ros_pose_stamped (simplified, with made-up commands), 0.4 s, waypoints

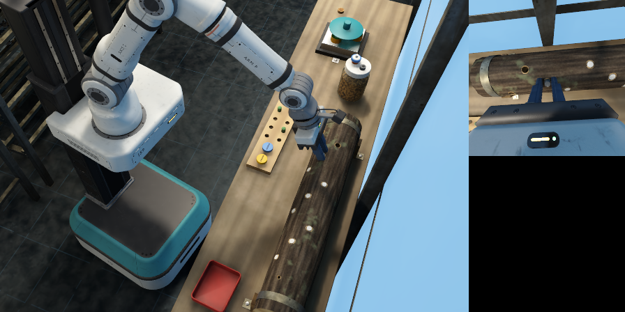R 656 151 141, 42 9 -91, 19 -98 0, 18. Base. Camera 839 -567 1161, -30 47 -83, 84 54 0
pose: {position: {x: 0.6557, y: 0.1515, z: 0.1414}, orientation: {x: -0.972, y: -0.094, z: -0.216, w: 0.023}}
gripper: {position: 0.0177}
base: {forward: 0.0000, left: 0.0000, turn_left: 0.000}

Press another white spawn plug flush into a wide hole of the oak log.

pose: {position: {x: 0.6498, y: 0.1500, z: 0.1530}, orientation: {x: -0.971, y: -0.094, z: -0.216, w: 0.024}}
base: {forward: -0.0001, left: 0.0000, turn_left: 0.000}
